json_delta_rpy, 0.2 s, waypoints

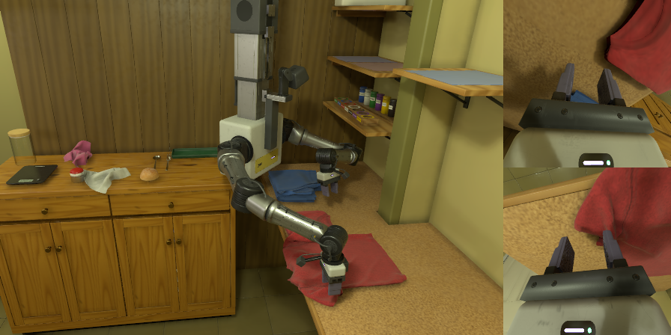R 642 -483 73, 4 4 -100, -67 74 0, 49. L 404 52 124, 21 1 -98, -44 -89 -10, 40. Base. Camera 955 -1431 891, -51 77 -39, 83 56 2

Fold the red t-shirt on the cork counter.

{"right": {"position": {"x": 2.7, "y": -2.0, "z": -5.0}, "rotation": {"roll": 0.3, "pitch": 0.9, "yaw": 0.0}}, "left": {"position": {"x": 0.0, "y": 0.3, "z": -0.1}}, "base": {"forward": 0.2, "left": 0.1, "turn_left": 0.0}}
